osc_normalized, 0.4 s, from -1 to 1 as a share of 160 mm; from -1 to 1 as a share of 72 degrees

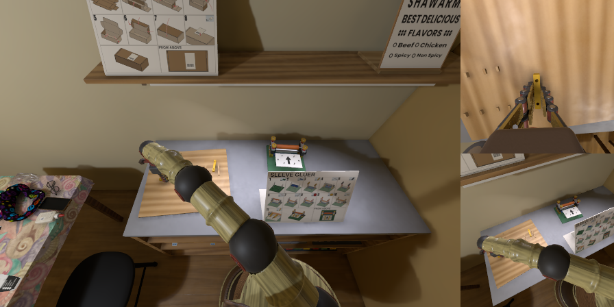R 461 700 32, 0 1 -100, -98 -17 0, 13. Base. Camera 51 219 931, 60 13 -79, 22 -98 1

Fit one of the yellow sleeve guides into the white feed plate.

[-0.005, -0.012, 0.296, 0.000, 0.000, 0.000, 1.00, 0.000, 0.000, 0.000]
